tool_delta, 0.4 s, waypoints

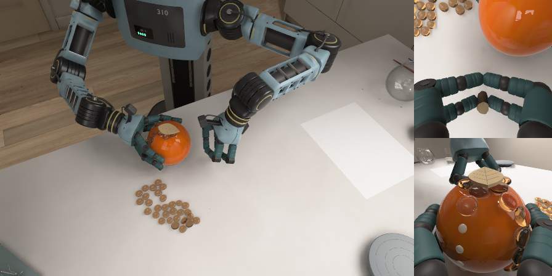R -102 667 506, 93 25 -27, -28 0 -96, 112, tips 19 -67 130, 19 68 130, -19 66 130, -19 -67 130. L 9 679 482, -44 89 -12, -27 0 96, 0, tips 18 6 108, 19 -6 107, -19 -14 109, -19 13 109. Camera 719, 0 79 62, 100 0 0

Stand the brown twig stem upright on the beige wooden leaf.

R500500500500500500492t500503502i500495502m500492503r500511504 L570513452502500496500t500499500i500500500m500503498r500497498
